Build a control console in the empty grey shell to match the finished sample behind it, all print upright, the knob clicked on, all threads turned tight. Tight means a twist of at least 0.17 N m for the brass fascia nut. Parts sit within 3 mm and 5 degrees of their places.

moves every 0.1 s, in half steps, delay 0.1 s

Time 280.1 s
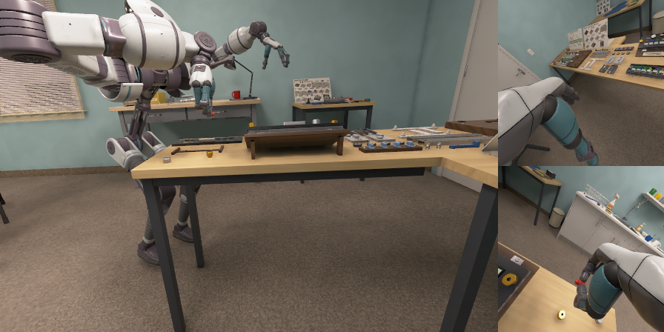C518 R464517432500600495497495400000t525543633i527569635m508556579e372461397 L539462630501600499414501551119t522514652i530370654m506370654e433437715

B503539473
B503539472
B503540472
B503540472
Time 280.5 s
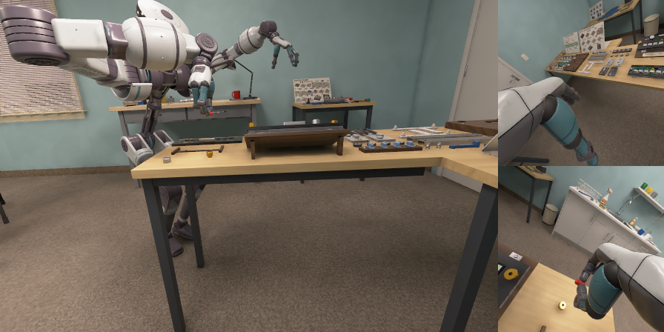C518 R462517437500600495490495401000t525543633i527569635m508556579e367461410 L551462629501600499418501557119t522514652i530370654m506370654e455437722

B503540472
B503541472
B503541471
B503541471
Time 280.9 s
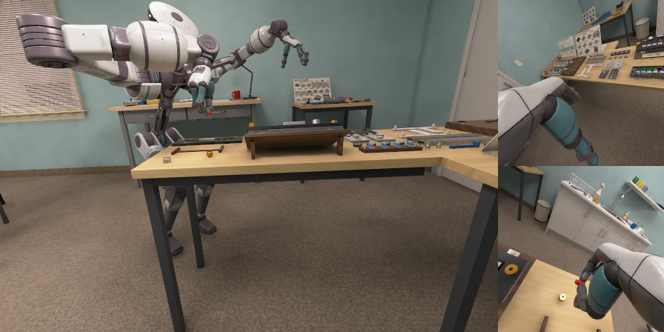C518 R460517443499600495480495402000t525543633i527569635m508556579e364461423 L567462625501600499423501564119t522514652i530370654m506370654e478437727

B503541471
B502540472
B502540472
B503540472
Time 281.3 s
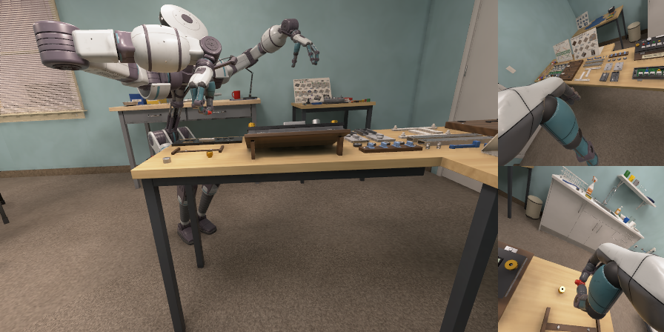C518 R459517448499600495473494404000t525543633i527569635m508556579e361461438 L580462622500600499429501570119t522514652i530370654m506370654e501437731

B503540472
B503540472
B503539473
B503539473
